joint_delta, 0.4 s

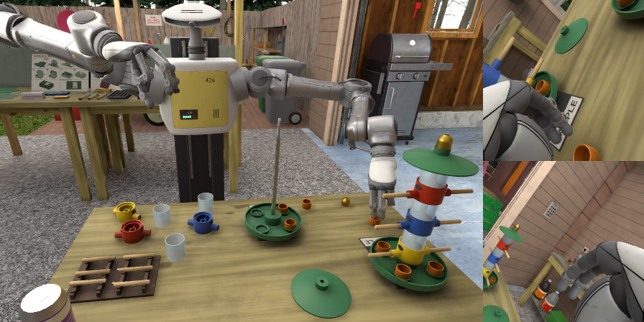R joints 116 85 -103 133 52 -19 66, 581 -111 384, 35 36 -86, 60 62 50, 60, tips 12 13 134, 26 89 136, 7 89 135, -11 43 72. L joints 31 83 -39 111 70 -45 2, 625 463 53, 11 17 -98, -83 56 0, 41, tips 14 -22 134, 26 -79 135, 7 -80 136, -11 -43 71. Torso joints 574. Base. Camera 1238 -66 513, -89 19 -41, 20 98 1

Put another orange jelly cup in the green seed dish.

R500500500500500500500501t500501500i500500500m500501500r500500500 L481480491495459516513489t501494500i500505500m500506500r500500500 B500500500
